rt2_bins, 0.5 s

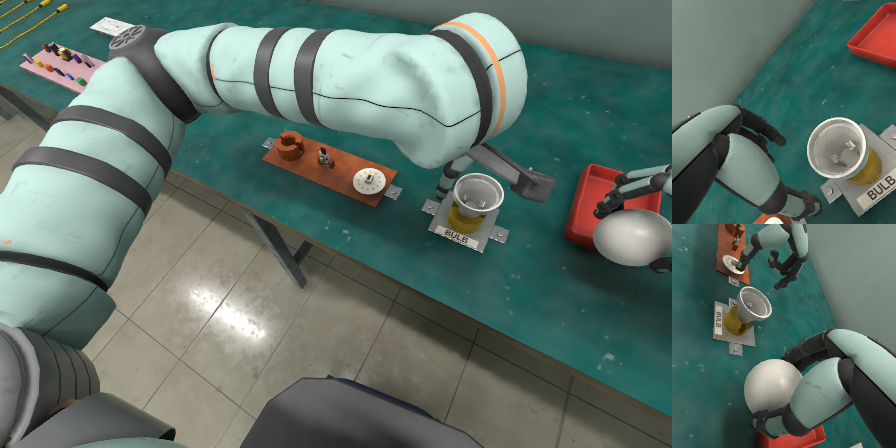R 432 -172 118, 0 0 -100, 77 63 0, 50, tips 13 10 104, 18 74 106, 3 71 105. L 485 5 98, 0 0 -100, -98 17 0, 40, tips 13 -3 104, 13 -75 105, 5 -36 62. Base. Camera 216 27 411, 43 26 -87, 34 -93 -11

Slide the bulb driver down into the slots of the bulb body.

0 128 128 128 128 128 128 143 128 128 128 128 128 128 128 128 128 144 217 116 125 118 135 222 128 116 128 128 142 128 128 128 128 128 128 128
